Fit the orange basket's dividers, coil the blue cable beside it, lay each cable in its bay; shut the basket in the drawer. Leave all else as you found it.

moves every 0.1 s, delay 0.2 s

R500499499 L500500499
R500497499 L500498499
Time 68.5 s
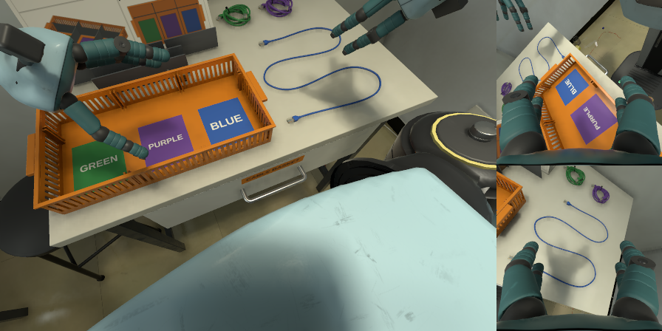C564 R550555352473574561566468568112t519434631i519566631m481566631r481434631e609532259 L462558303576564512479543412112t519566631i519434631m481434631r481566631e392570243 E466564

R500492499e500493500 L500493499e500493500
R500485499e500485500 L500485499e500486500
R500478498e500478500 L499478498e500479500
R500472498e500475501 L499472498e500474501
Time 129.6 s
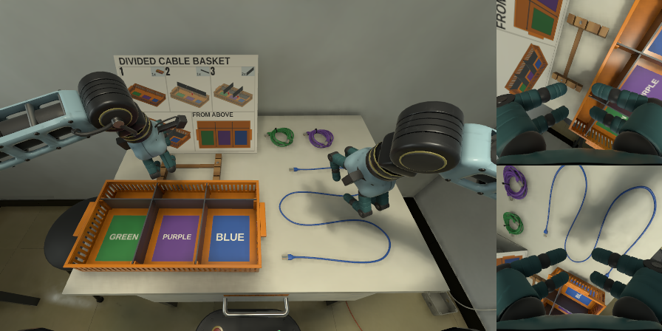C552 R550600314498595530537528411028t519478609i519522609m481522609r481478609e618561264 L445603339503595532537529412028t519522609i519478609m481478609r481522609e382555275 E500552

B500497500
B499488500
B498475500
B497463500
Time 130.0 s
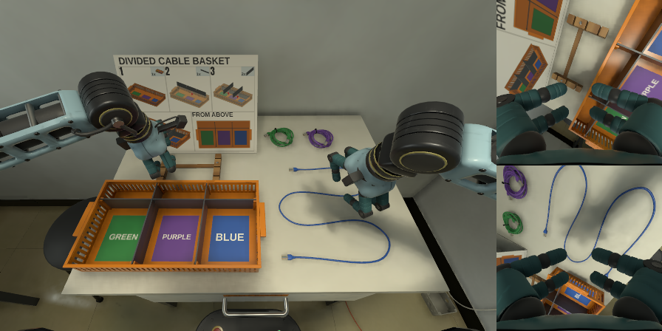C552 R551600314498596530537528411028t519478609i519522609m481522609r481478609e620561264 L446603339503595532537529412028t519522609i519478609m481478609r481522609e384555275 E500552

B496453499
B495446499
L500499499 B495442500
B496441500
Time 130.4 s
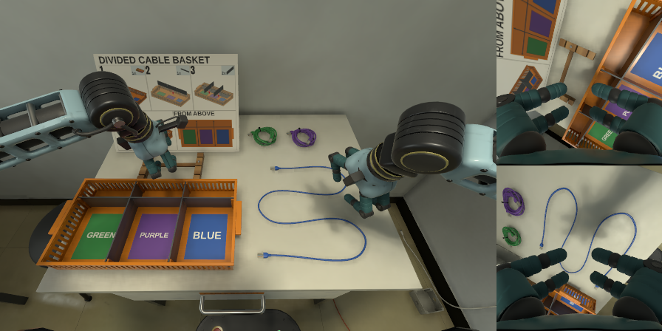C552 R551600314498595530537528411028t519478609i519522609m481522609r481478609e615561264 L446603339503595532536529412028t519522609i519478609m481478609r481522609e379555276 E500552

B496443500
B496447499
B496455499
B497466500
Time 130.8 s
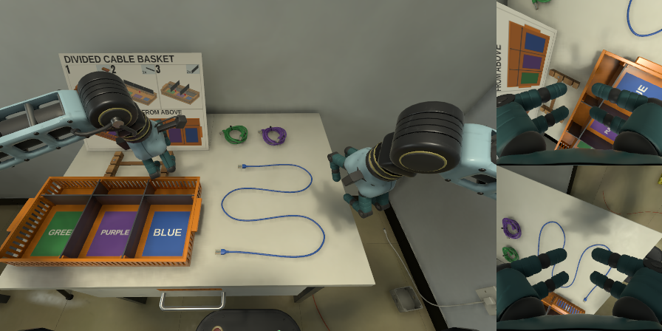C552 R550600314498595530537528411028t519478609i519522609m481522609r481478609e615561264 L445603339503595532537529412028t519522609i519478609m481478609r481522609e379555275 E500552

B498478500
B499490500
hold
R498499499
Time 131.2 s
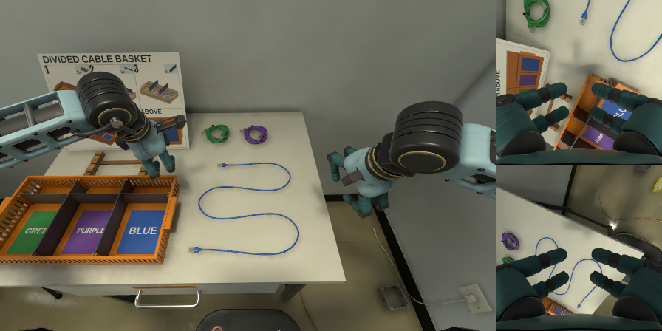C552 R550600314498595530537528411028t519478609i519522609m481522609r481478609e617561264 L444603339503595532537529412028t519522609i519478609m481478609r481522609e381555275 E500552

hold
hold
R488502498499502500500 L507501503498502501500
R472505498497504500500 L513505508497504501500
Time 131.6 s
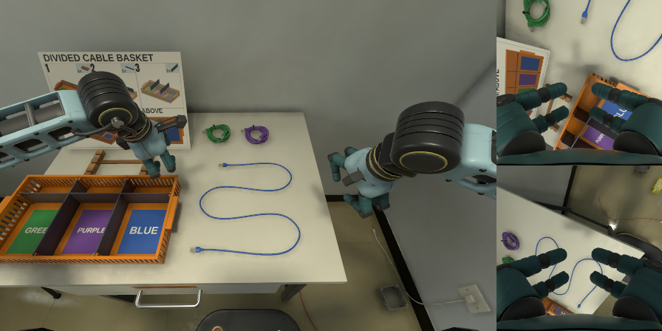C552 R550600314498596530536528411028t519478609i519522609m481522609r481478609e618561264 L445603339503595532536529412028t519522609i519478609m481478609r481522609e382555275 E500552

R455508496496506501500 L520508513495506501500
R445510492495507501500 L525510516493507501500
R441510485494507501500e452515550 L529510517493507502500
R440510480494508501500e452502547 L530510518493508502500
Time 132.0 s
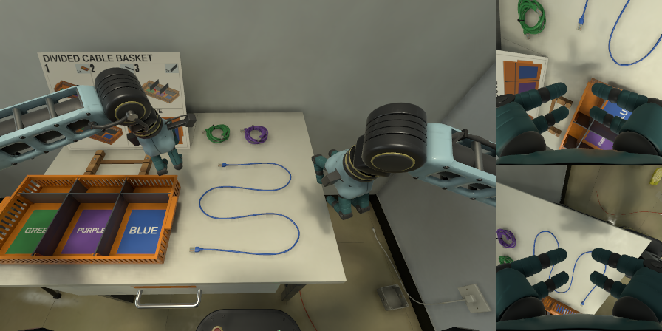C552 R534603312499597524529523407028t519478609i519522609m481522609r481478609e609568277 L453606343503597525530523407028t519522609i519478609m481478609r481522609e388556282 E500552

R441510478494508501500e452489543 L530510518493508502500
R442511478494508501500e449487538 L529511517493508502500
R441511479494508502500e446487533 L529511518493508502500
R440511481494508502500e443491527 L530511518493509502500
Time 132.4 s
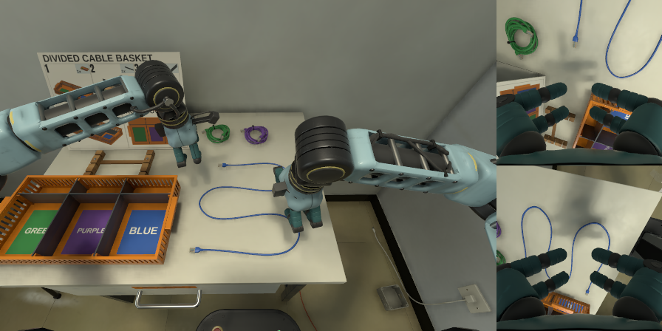C552 R513608305501599517520516403028t519478609i519522609m481522609r481478609e590567294 L463610350502599515520514403028t519522609i519478609m481478609r481522609e401557293 E500552

R440511483493508502500e441498520 L530511518493509502500
R439511483493508502500 L530511517493508502500
R439512483494508502500 L527515516493508502500
R439512483494508503500 L523518514494507501500
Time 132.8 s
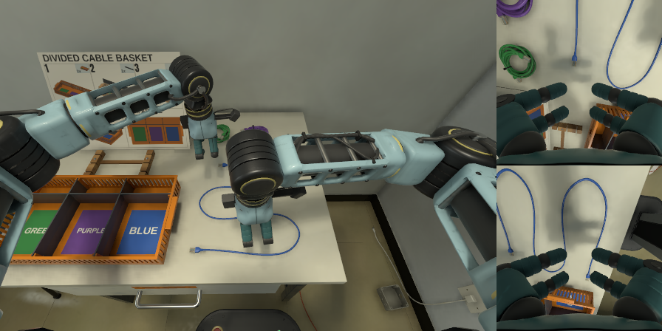C552 R494611300502599510511510401028t519478609i519522609m481522609r481478609e569565302 L472614356501600506510505401028t519522609i519478609m481478609r481522609e416559300 E500552

R441515484494509503500 L517521510497505501500
R446520486494508503500 L511522506
R460528489496506502500 L505524502
R477535493498503502500 L502525500
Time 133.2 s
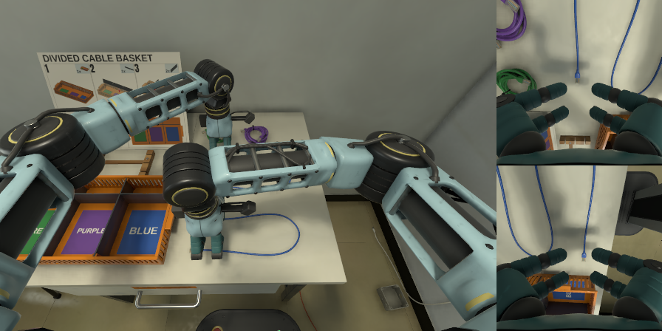C552 R471618293502600501499501400028t519478609i519522609m481522609r481478609e548569301 L480622360500600499504499400028t519522609i519478609m481478609r481522609e429561303 E500552

R490534497 L501521499
R498528499 L501516499
R501516500
R501507499 L500503499
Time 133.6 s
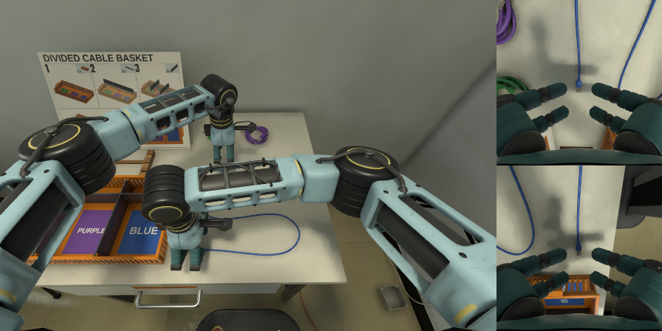C552 R467628292501600500498500400028t519478609i519522609m481522609r481478609e543574299 L480629360500600500504500400028t519522609i519478609m481478609r481522609e431565302 E500552

hold
hold
hold
hold
hold
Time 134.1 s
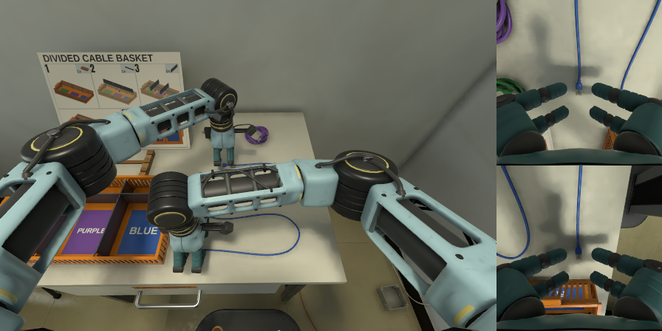C552 R467630292500600500498500400028t519478609i519522609m481522609r481478609e543575299 L480630360500600500504500400028t519522609i519478609m481478609r481522609e430565302 E500552

R501500500
hold
hold
R501500499
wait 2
R502511500500498500500 L500511499500502500500
R503522500500497500500 L499523499500503500500
R503526500 L499527499
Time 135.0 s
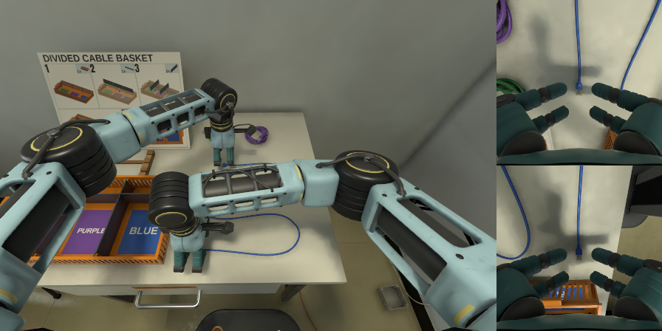C552 R467632292500600500498500400028t519478609i519522609m481522609r481478609e543576299 L480631360500600500503500400028t519522609i519478609m481478609r481522609e431565302 E500552

R502523500 L499524499
R502519499 L500519499
R501516499 L500516499
R501511499 L500510499
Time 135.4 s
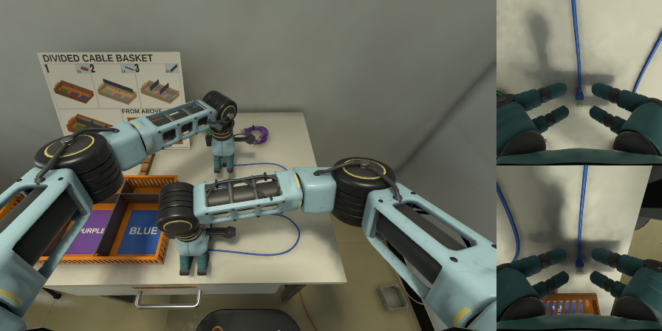C552 R468640293500600500500500400028t519478609i519522609m481522609r481478609e544579297 L479640360500600500501500400028t519522609i519478609m481478609r481522609e433569301 E500552

hold
hold
hold
Rt500505500i500495500m500495500r500505500 Lt500496501i500504501m500505501r500495501
hold
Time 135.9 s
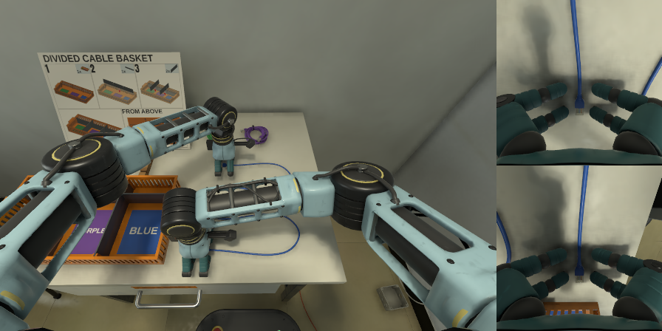C552 R468643293500600500500500400028t519478609i519522609m481522609r481478609e544580297 L479643361500600500501500400028t519522608i519478609m481478609r481522609e433571301 E500552

Lt500495500i500505500
Rt500504500i500496500m500495500r500505500 L500501499t500495500i500505500m500505500r500495500
Rt500504501i500496501m500496501r500504501 Lt500495500i500505500m500505500r500495500
Rt500504501i500496501m500496501r500504501 Lt500495500i500505500m500505500r500495500
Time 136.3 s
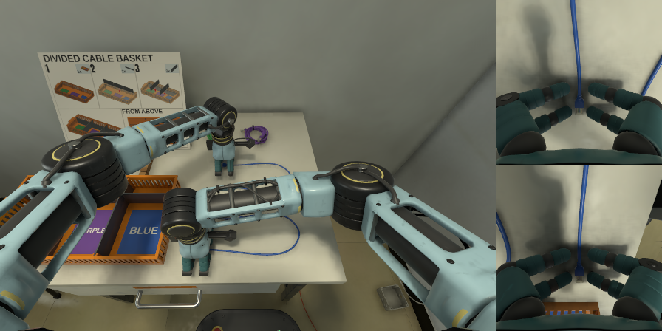C552 R468643293500600500500500400016t519484608i519516608m481516608r481484608e544580297 L479643361500600500501500400016t519516609i519484609m481484609r481516609e433570301 E500552

Rt500504501i500496501m500496501r500504501 Lt500495500i500505500m500505500r500495500
Rt500505500i500495500m500495500r500505500 Lt500495500i500505500m500505500r500495500
Rt500505500i500495500m500497500r500503500 Lt500495500i500505500m500499500r500501500
Rt500505500i500495500m500501500r500499500 Lt500495500i500505500m500499500
